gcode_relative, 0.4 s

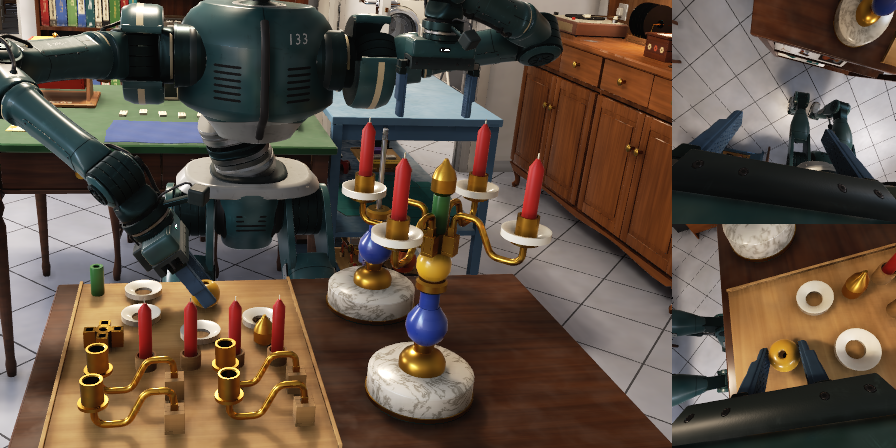R 493 -117 31, 1 58 -82, 100 -2 0, 40. L 260 282 252, 0 0 -100, 0 -100 0, 110. Base. Camera 1524 -162 543, -91 21 -36, 19 98 7

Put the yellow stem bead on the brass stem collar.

T1 G91 G1 X0.4 Y4.0 Z23.3 A0.0 B0.0 C0.0 S29.9
